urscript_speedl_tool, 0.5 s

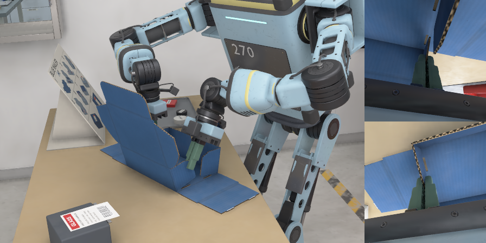R -122 621 1481, 2 100 1, 63 0 -77, 3. L -11 621 1272, -40 85 -34, 64 0 -77, 2. Base. Camera 1487, -2 36 93, 100 5 0

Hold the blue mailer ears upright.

speedl(in_tool([-0.015, 0.001, 0.016, 0.00, -0.08, 0.00]), a=5) # right
rq_move(255) # right
speedl(in_tool([0.021, -0.001, 0.007, 0.00, 0.00, 0.00]), a=5) # left
rq_move(255) # left
set_base([0.000, 0.000, 0.000])
